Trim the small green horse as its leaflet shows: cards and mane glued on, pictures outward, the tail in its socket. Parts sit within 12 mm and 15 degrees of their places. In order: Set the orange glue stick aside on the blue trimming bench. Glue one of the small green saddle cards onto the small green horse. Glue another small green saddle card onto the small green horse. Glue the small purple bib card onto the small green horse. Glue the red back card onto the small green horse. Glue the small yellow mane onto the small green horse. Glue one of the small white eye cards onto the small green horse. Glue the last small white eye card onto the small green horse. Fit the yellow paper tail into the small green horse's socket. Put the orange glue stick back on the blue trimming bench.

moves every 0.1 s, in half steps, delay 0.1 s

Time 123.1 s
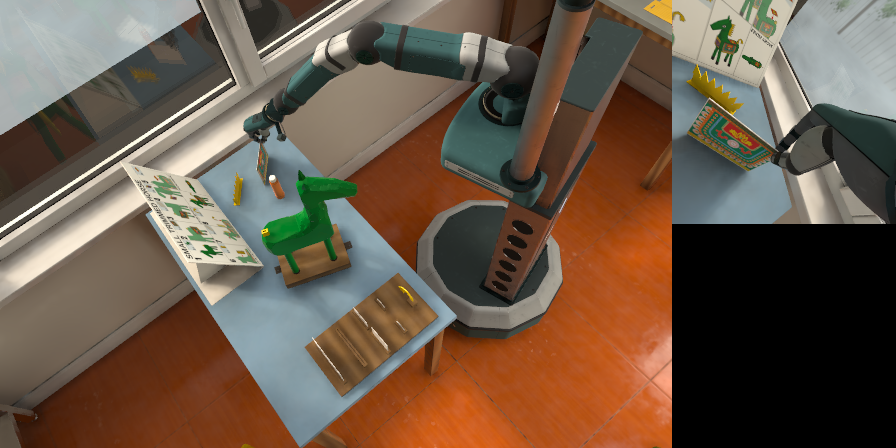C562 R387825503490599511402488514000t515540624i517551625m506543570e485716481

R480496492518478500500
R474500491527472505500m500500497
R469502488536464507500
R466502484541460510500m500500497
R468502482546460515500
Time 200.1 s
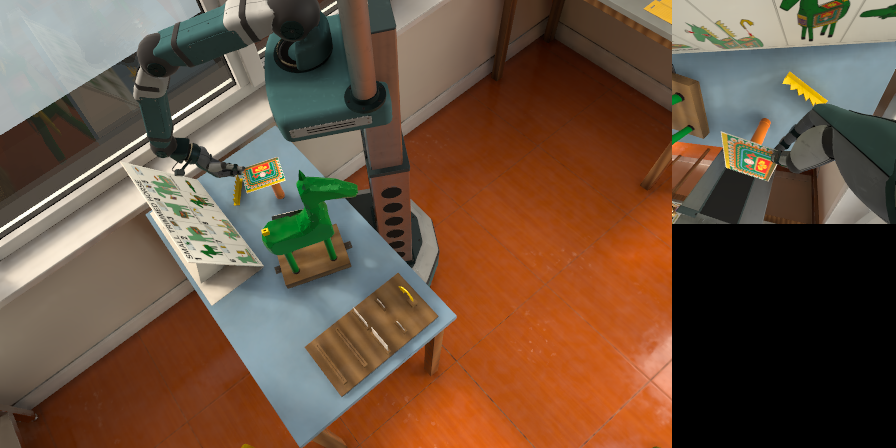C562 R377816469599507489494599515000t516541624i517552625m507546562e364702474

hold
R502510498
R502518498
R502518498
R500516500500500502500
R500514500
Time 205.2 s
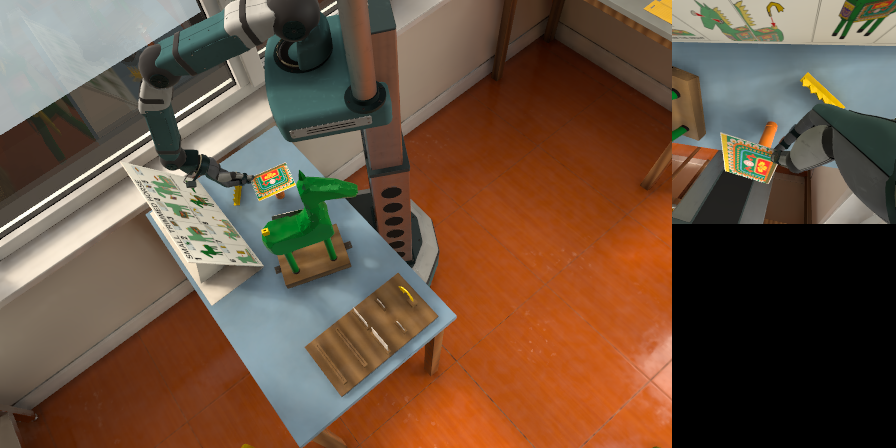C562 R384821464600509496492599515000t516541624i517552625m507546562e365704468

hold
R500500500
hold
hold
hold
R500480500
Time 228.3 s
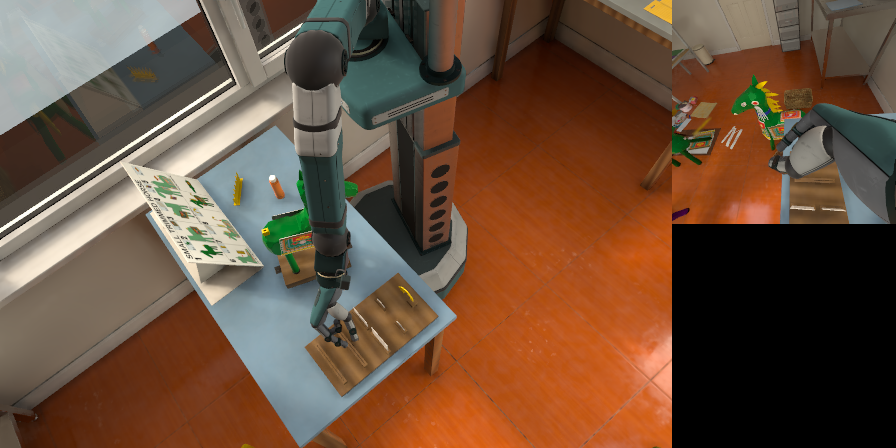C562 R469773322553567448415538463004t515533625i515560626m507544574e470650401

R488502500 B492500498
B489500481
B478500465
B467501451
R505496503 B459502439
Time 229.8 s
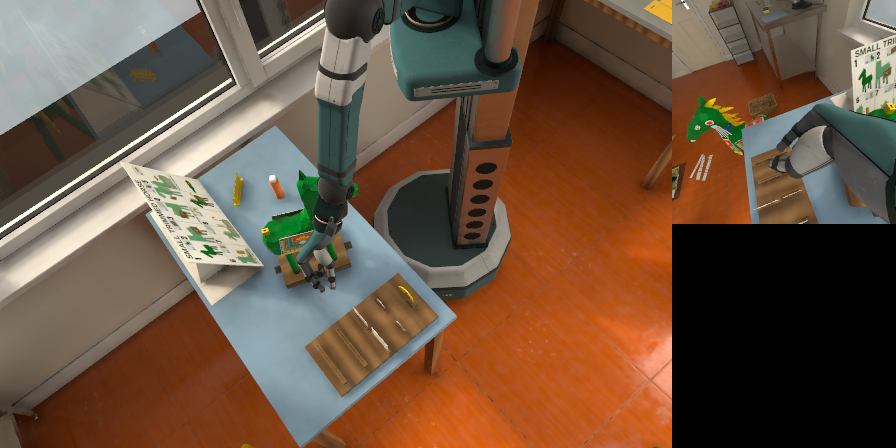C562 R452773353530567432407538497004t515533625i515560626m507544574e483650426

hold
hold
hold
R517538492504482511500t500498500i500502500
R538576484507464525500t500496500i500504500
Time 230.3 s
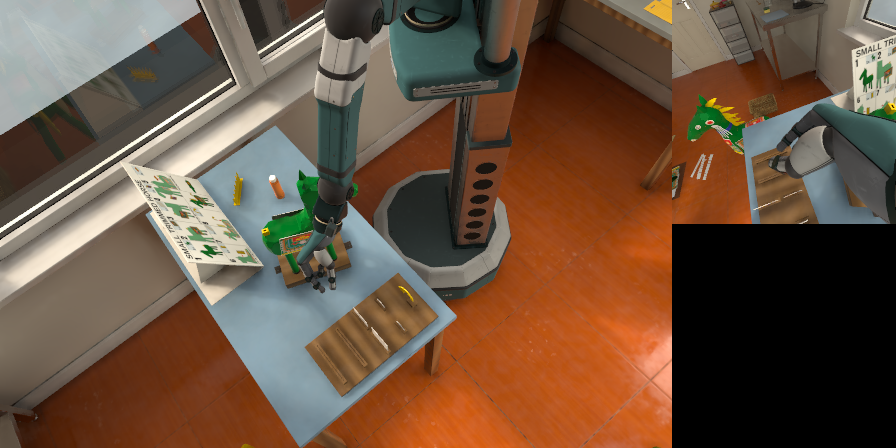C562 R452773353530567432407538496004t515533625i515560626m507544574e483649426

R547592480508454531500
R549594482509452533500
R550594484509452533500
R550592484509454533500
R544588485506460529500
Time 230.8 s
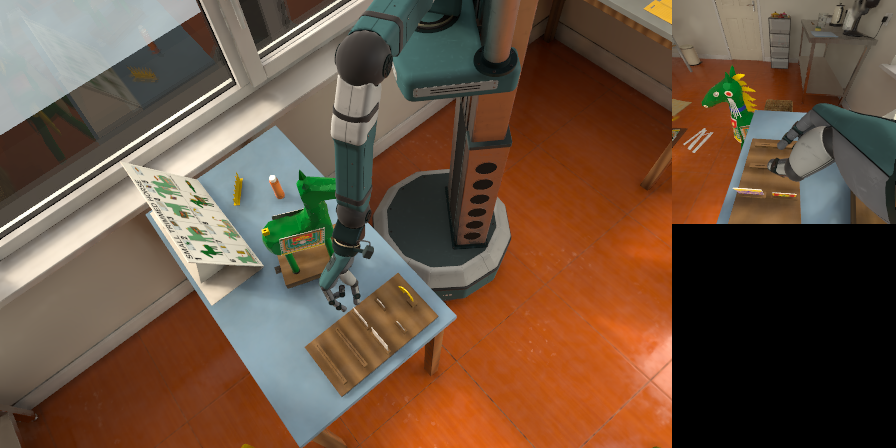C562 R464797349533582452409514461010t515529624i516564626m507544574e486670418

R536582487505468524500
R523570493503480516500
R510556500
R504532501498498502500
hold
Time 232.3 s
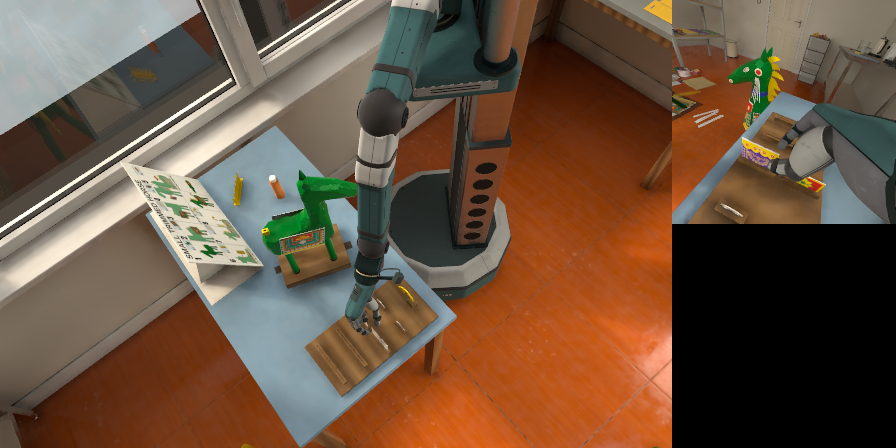C562 R473829345528589463421500439010t515529624i516564626m507544574e491703416

hold
hold
Rt500506500i500494500
hold
Rt500506500i500493500
Rt500505500i501493500
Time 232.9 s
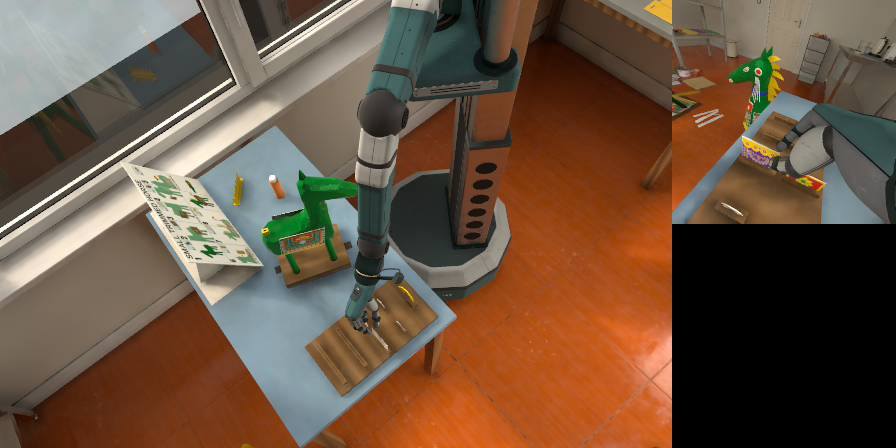C562 R473829345528589463421499439003t515534625i516559626m507544574e491703416

Rt500505500i501493500
Rt500505500i501494499
Rt500505500
Rt500502499i500496499
Rt500505498i501493498m500500499
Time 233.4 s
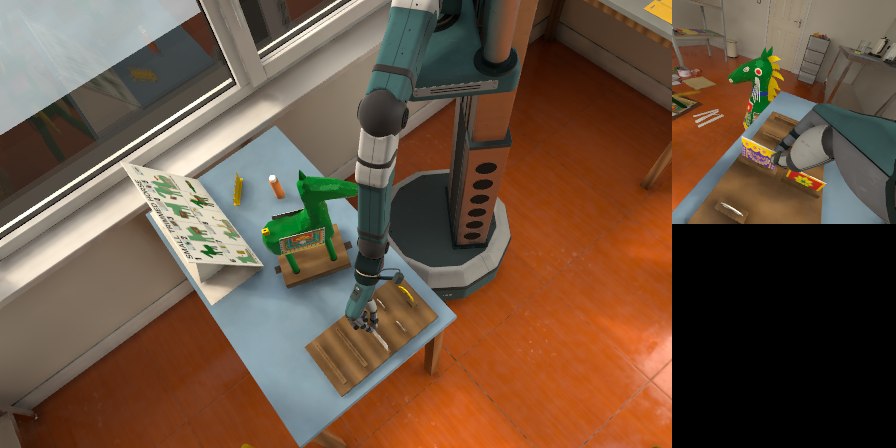C562 R473829345528589463421499439000t515539625i517553626m507544574e491703416

Rt501509496i502488496m500500497
Rt501510496
R500492500t501511496i502489496m500500497
R500476500m500500497
R500458500m500500497
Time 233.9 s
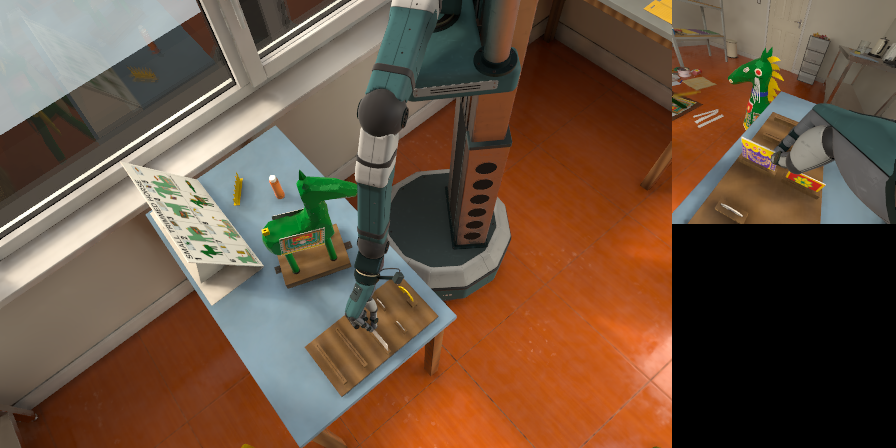C562 R473828345528589463421499439000t515540624i517551625m507544570e491702416

R500444500m500500497
R502434508503496504500
R504424522504488511500m500500497
R509440545509476523500
R514474569513464534500m500500497
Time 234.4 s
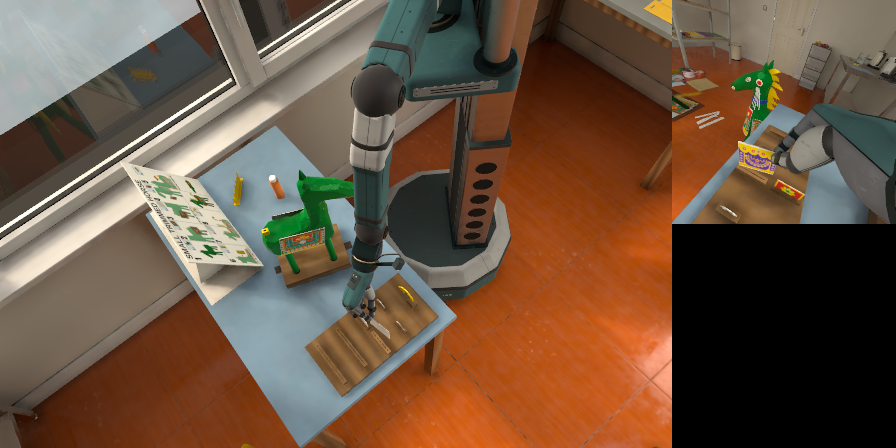C562 R473811348524591466425496434000t515540624i517551625m507544566e490685414

R516500580516458540500
R515510583519456541500
R513512585519456541500m500501498
R514512587519456541500
R512514587521456541500
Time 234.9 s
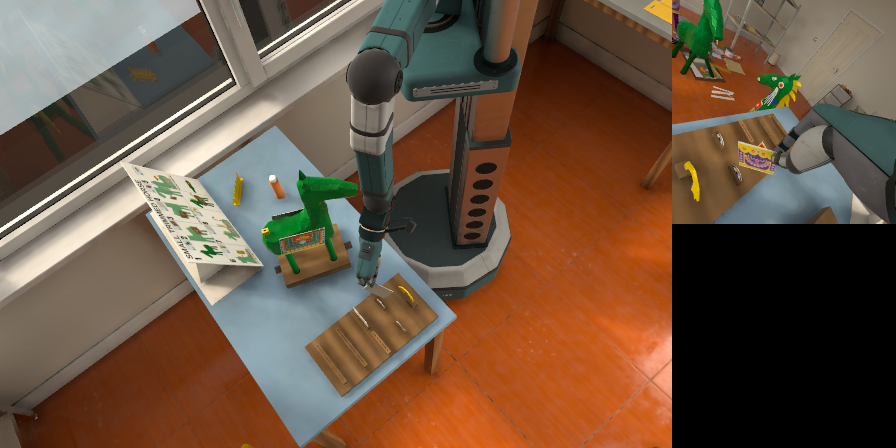C562 R476811372497599486460486409000t515540624i517551625m507545563e489676415

R509514586521456541500
R504514589522458540500
R494514593524458540500
R482512600524460540500
R471508608526462540500
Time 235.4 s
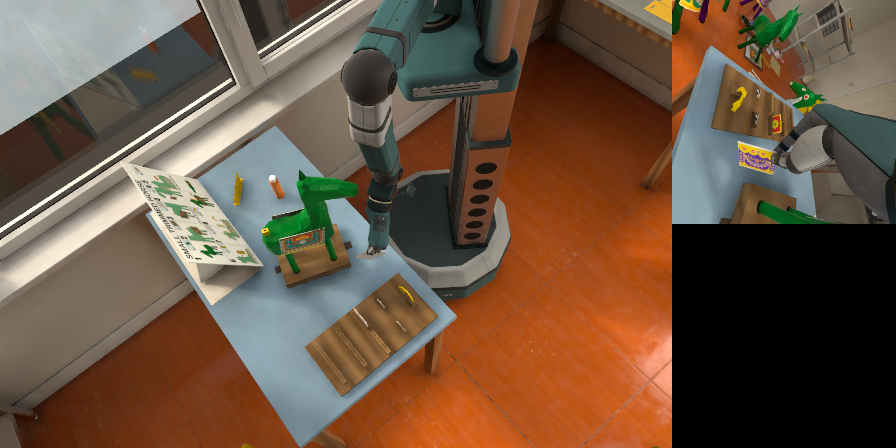C562 R476814394465594497499497400000t515540624i517551625m507545562e487677416

R459506610530464539500
R446502607533466540500
R437498601533466540500
R427496590533466542500
R419494582533466542500
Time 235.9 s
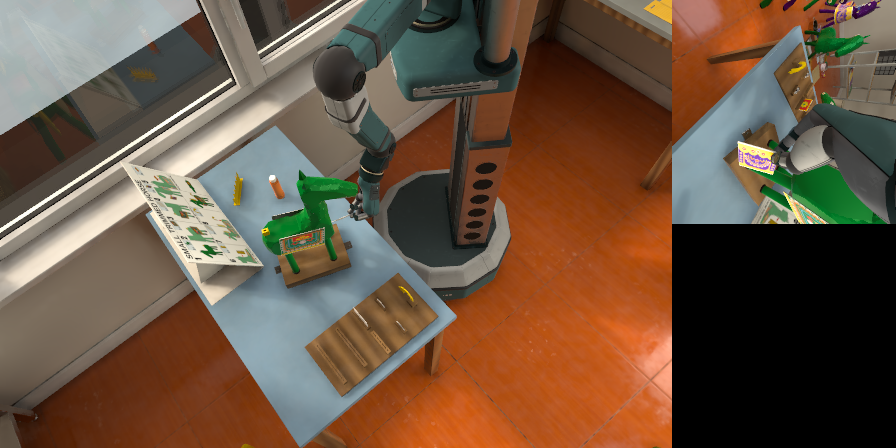C562 R463815423433574503528530409000t515540624i517551625m507545562e472680424

R416494576533468542500
R412492571535468542500t503511496
R411492565537468541500
R411492563539470539500
R410490561541470539500
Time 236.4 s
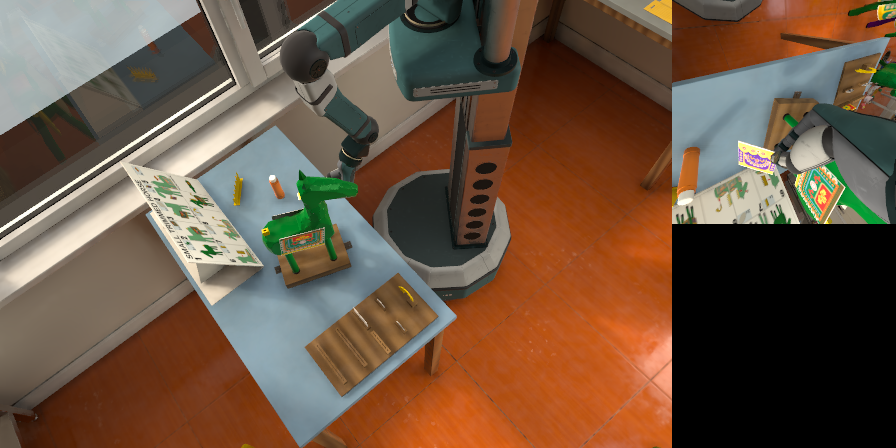C562 R439811443408539496534572439000t516540624i517551625m507545562e455684441

R410490561542470536500
R410490561544472534500
R418500558541476530500
R431518551538480525500
R451534539528486517500
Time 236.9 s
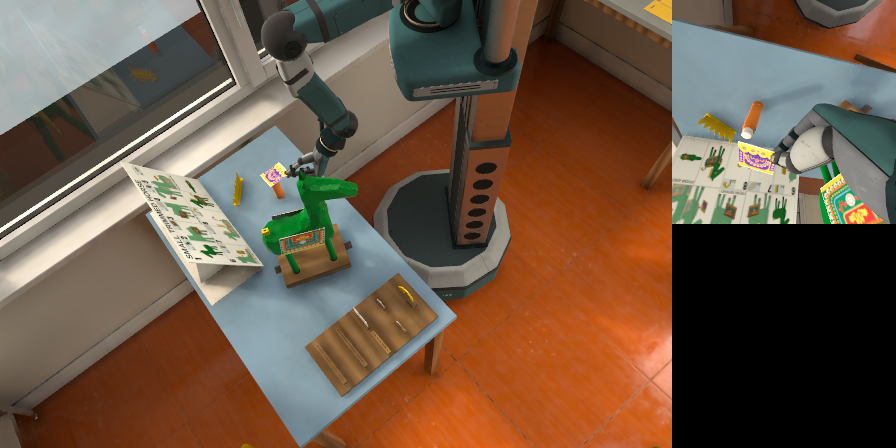C562 R418809456403516482520595477000t516540624i517551625m507545562e443686460

R472542524514494509500
R488534511507498505500
R497516505
R498504502
hold
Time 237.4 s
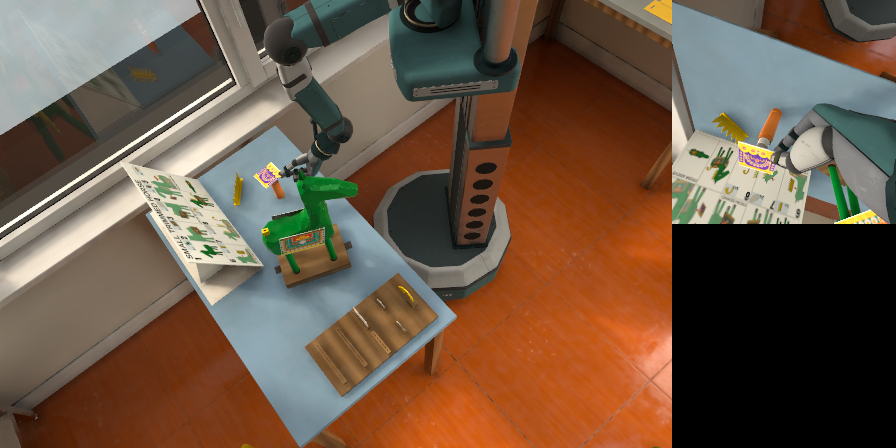C562 R411817462403510476513599492000t516540624i517551625m507545562e441696467

hold
R502508500497504495500
R502516500496506491500
R500516500
R500514500499502496500
R502512500
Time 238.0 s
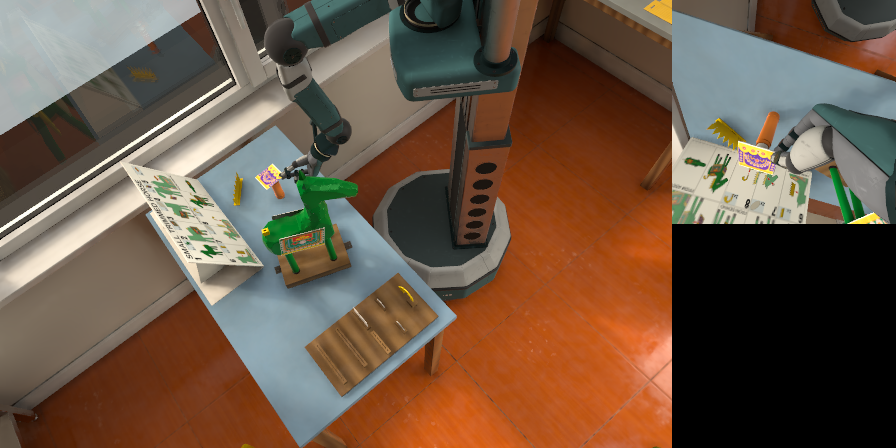C562 R411820462403514479516598490000t516540624i517551625m507545562e441696467

R502512500500500500500
hold
hold
hold
hold
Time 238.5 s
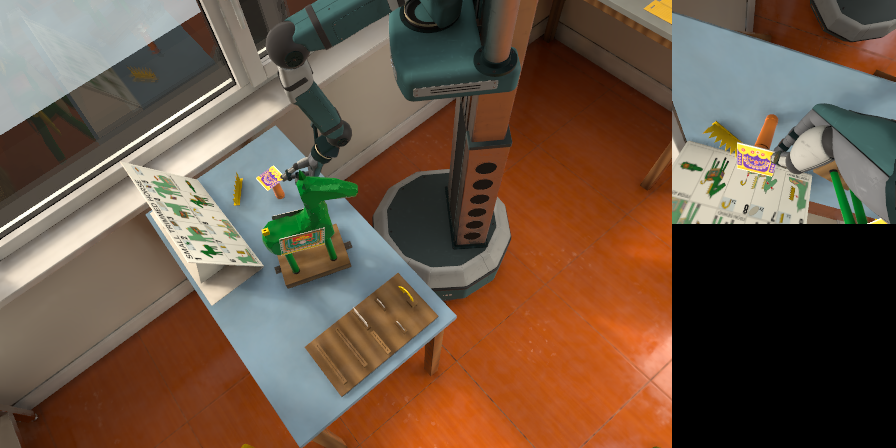C562 R412822462403515479517598489000t516540624i517551625m507545562e442698467

hold
R503494495500498500500
R509488492
R510498490498498502500
R511510492498496502500
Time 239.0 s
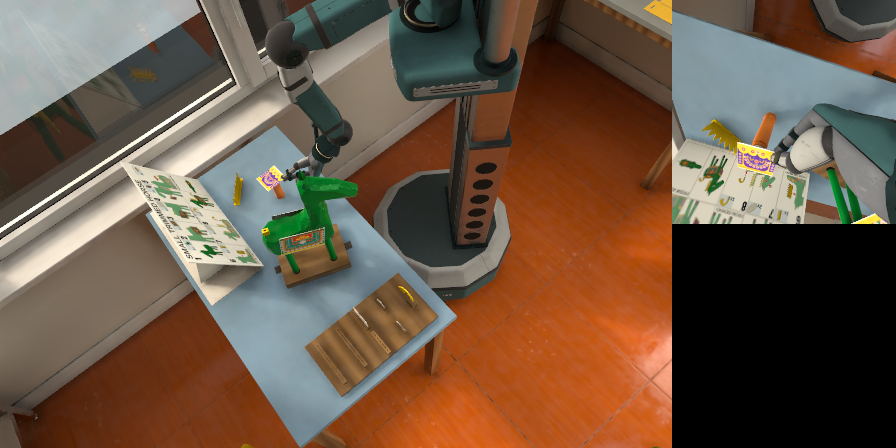C562 R412821461404515478517598489000t516540624i517551626m507545562e442697466

R507510494
hold
R500500500
hold
R507492503
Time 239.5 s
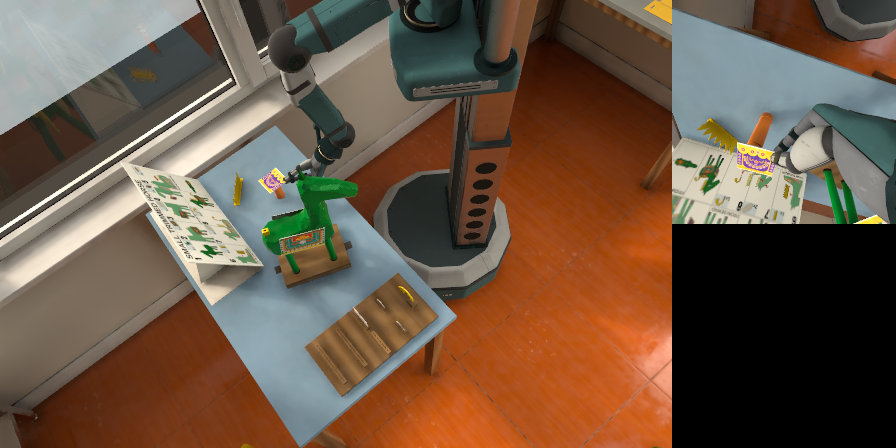C562 R414822460404513477516598489000t516540624i517551626m507545562e443699465

R513488503500498502500
R513498505
R513508505
R509508502
hold
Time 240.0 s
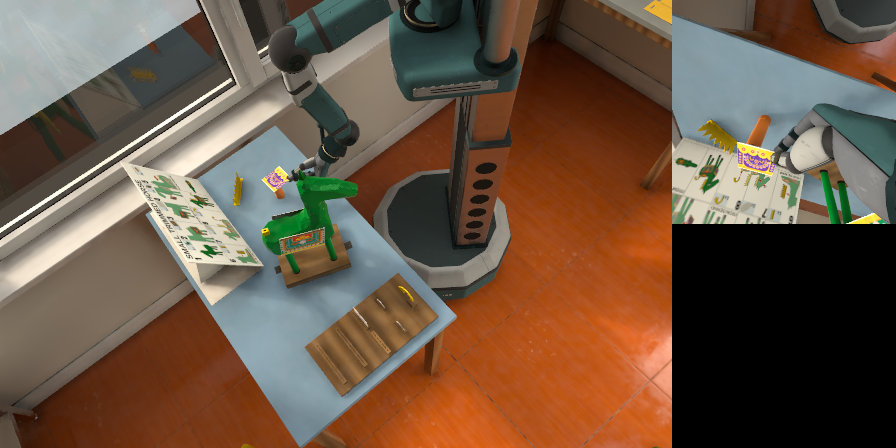C562 R417822461404513476516598490000t516540624i517551626m507545562e443700465

hold
R498498502
R495492505
R491490508502502500500
R490498510
R491508508500504498500
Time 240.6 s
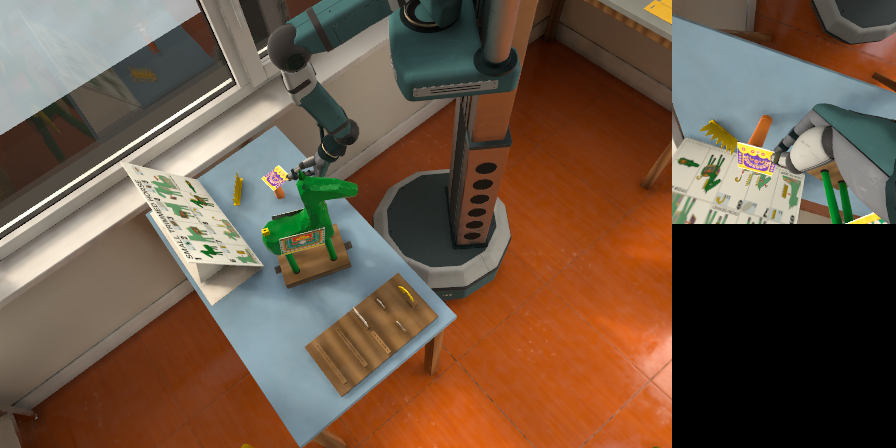C562 R416821461404513477516598490000t516540624i517551626m507545562e442699465

R495508505
hold
hold
R498500502
R495494505
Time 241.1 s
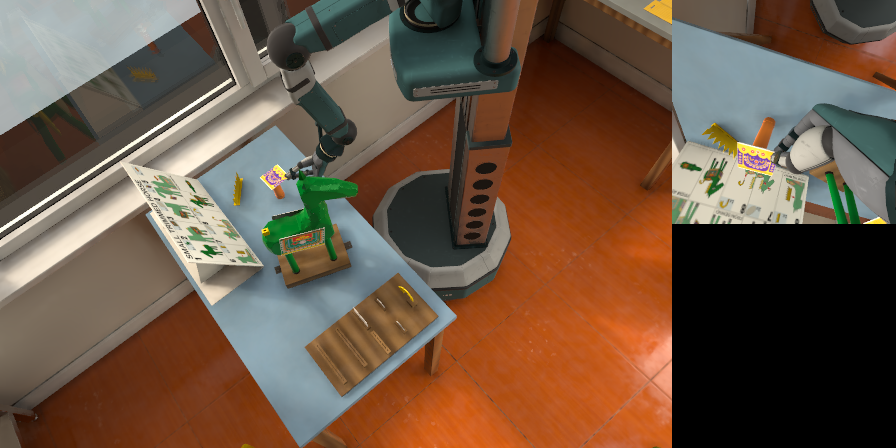C562 R415822463403514478516598490000t516540624i517551626m507545562e442699466

R493488507502502500500
R492496510
R490508510502502500500
R493510506
R498504502
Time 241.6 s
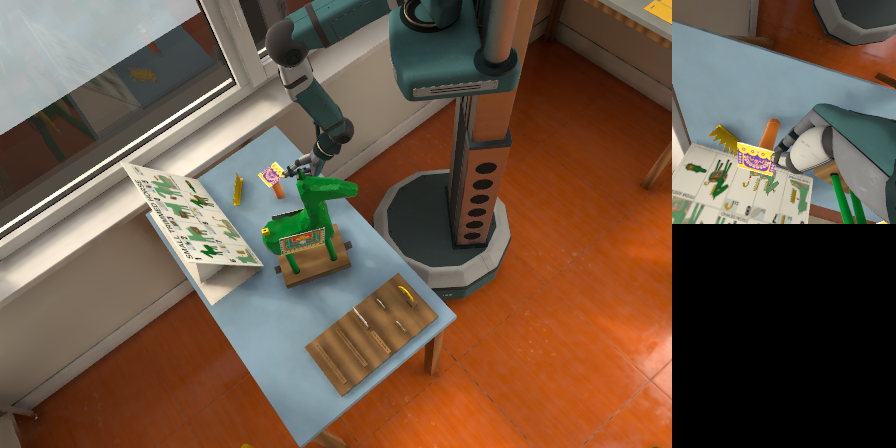C562 R413822465403514480516598491000t516540624i517551626m507545562e441699468

hold
hold
hold
R500480500
R500458500498502500500
R505444495491508498500
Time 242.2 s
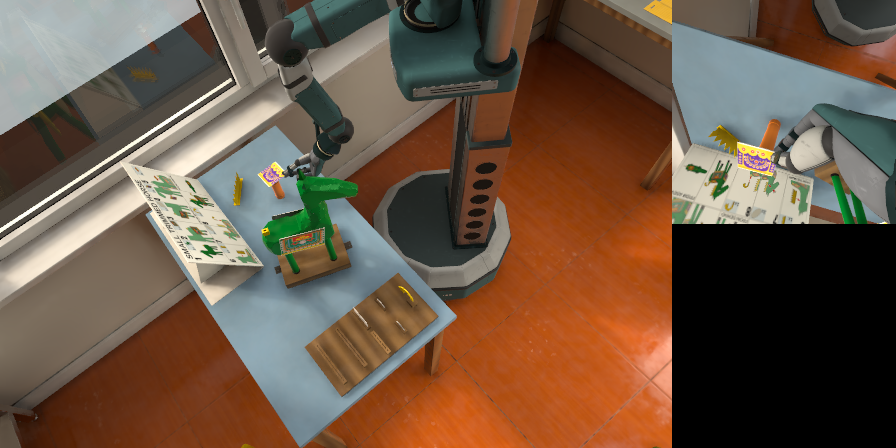C562 R413820465403515480517598491000t516540624i517551626m507545562e441697468

R512442489481514496500
R519456482468524492500
R528472476457532490500
R532480475452536487500
R532484475452536485500
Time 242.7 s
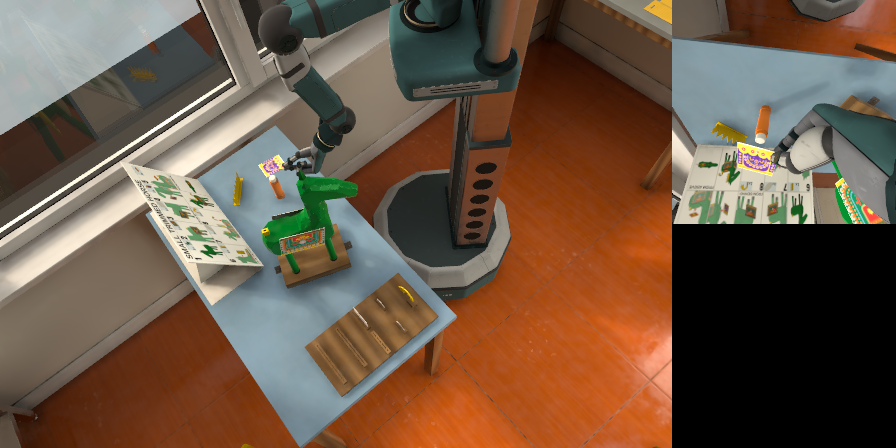C562 R417808462402517494518592465000t516540624i517551626m507545562e442685463

R529486474452534485500
R529486472452534483500
R529486472451534481500
R527488474453534481500
R525490474453534479500t502510497
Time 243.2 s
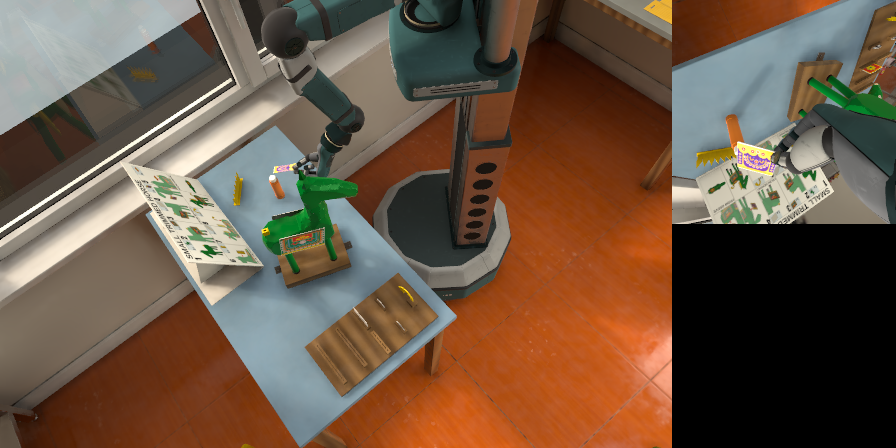C562 R425804456407534515511563423000t516540624i517551626m507545562e445681456

R525488474453534479500
R523488475453534479500
R523490475454534477500
R524492477454534477500
R522492477457532478500
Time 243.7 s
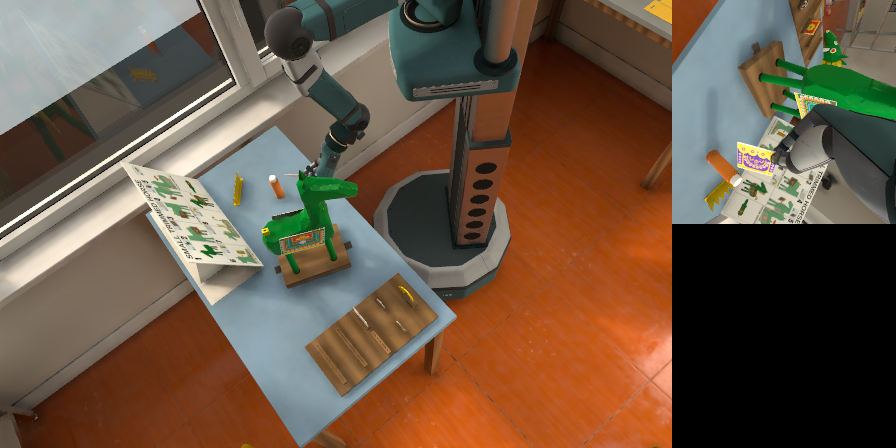C562 R432803450422558523493528404000t516540624i517551625m507545562e448677450

R513496485474520485500
hold
R500500500498500500500
hold
hold
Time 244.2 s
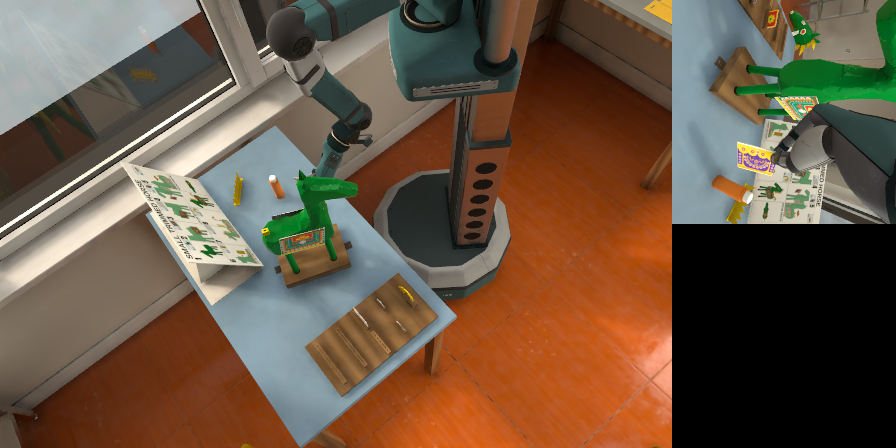C562 R436802446434573520476506403000t516540624i517551625m507545562e449676449

R510496490482514489500
R519492482463530477500
R520490480456534474500
R520490480456534474500
R520490480456534472500
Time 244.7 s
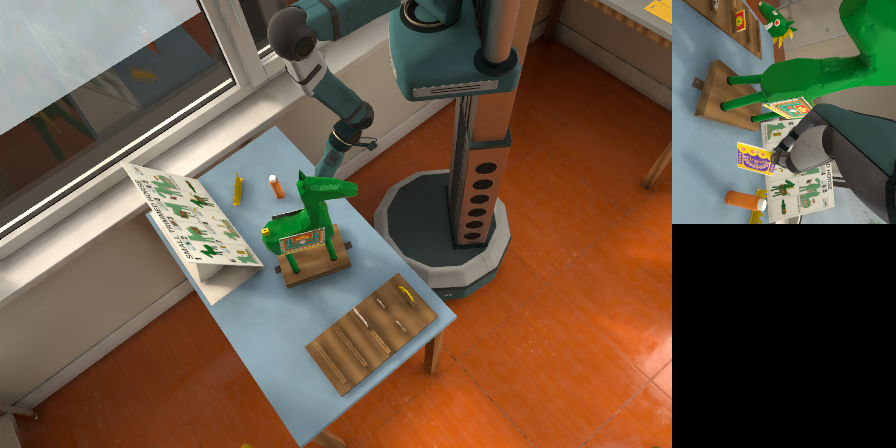C562 R439801443447584513459489409000t516540624i517551625m507545562e450674447

R520492480456534472500
R520492480458534472500
R521492481457534470500
R521492481457534470500
R523492481457532470500
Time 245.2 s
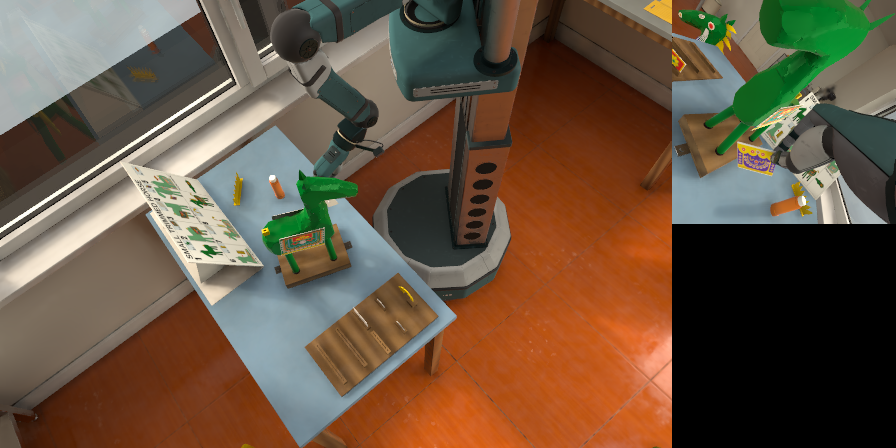C562 R446799437472595489428472437000t516540624i517551625m507545562e452674445

R522492479457532470500
R522492479457532470500
R523494481459532468500
R521494481461530469500
R513494483466526474500
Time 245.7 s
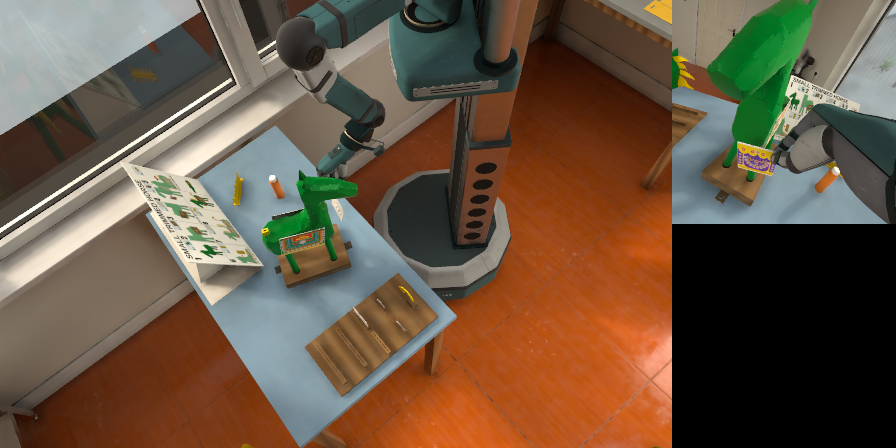C562 R453797430491590456406478474000t516540624i517551625m507545562e455676441

R501496485473522479500
R489498486481516486500
R479498486488512490500
R484498493
R494498499
